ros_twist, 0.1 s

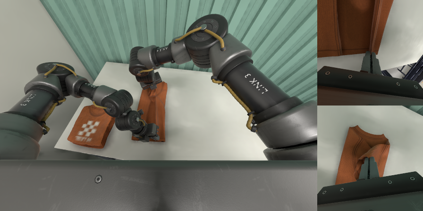R 600 29 85, 45 -15 -88, 28 -91 30, 2. L 291 12 41, -5 -49 -87, -7 -87 50, 3. Base. Head 0 58. Camera 119 0 621, 53 0 -85, 0 -100 0

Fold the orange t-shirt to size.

right_twist: {linear: {x: 0.004, y: 0.055, z: -0.069}, angular: {x: -0.15, y: -0.15, z: 0.29}}
right_gripper: {position: 0.004}
left_twist: {linear: {x: -0.002, y: 0.028, z: -0.025}, angular: {x: -0.22, y: 0.03, z: 0.00}}
left_gripper: {position: 0.005}
cmd_vel: {linear: {x: 0.000, y: 0.000}, angular: {z: 0.00}}
head: {pan: 0.00, tilt: 0.00}
